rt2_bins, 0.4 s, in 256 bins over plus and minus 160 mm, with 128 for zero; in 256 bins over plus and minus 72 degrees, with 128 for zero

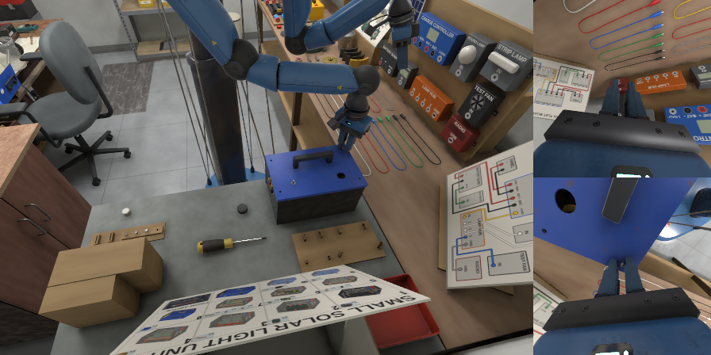R 459 149 156, 0 0 -100, -98 -21 0, 15. L 395 434 316, 31 21 -93, -57 82 0, 16. Base. Camera 811 -401 726, -53 37 -76, 58 81 -1

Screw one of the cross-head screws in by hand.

0 127 127 128 128 128 219 213 128 128 128 128 128 128 213 128 128 128
